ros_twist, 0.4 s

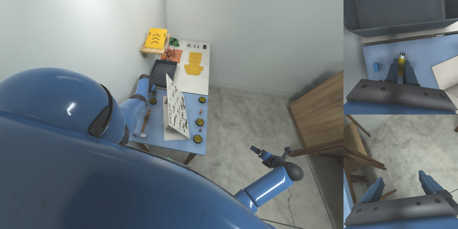R 511 -361 894, 54 13 -83, 2 -99 -14, 94. L 619 550 824, 34 1 -94, 4 -100 0, 17. Base. Camera 88 35 1636, 43 26 -86, 52 -86 0

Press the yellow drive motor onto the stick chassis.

right_twist: {linear: {x: 0.000, y: 0.000, z: 0.000}, angular: {x: 0.00, y: 0.00, z: 0.00}}
right_gripper: {position: 0.094}
left_twist: {linear: {x: -0.005, y: 0.000, z: 0.060}, angular: {x: 0.00, y: 0.00, z: 0.00}}
left_gripper: {position: 0.000}
cmd_vel: {linear: {x: 0.000, y: 0.000}, angular: {z: 0.000}}
